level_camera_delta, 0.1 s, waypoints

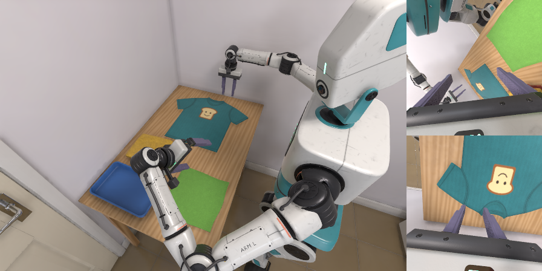R 148 753 1060, 0 100 0, -92 0 38, 50. L -33 621 470, 51 65 56, -63 73 -26, 128. Base. Camera 1662, -1 74 68, 100 1 0

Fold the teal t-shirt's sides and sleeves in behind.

R500501500499500500501 L521498558505517505500 B500500500
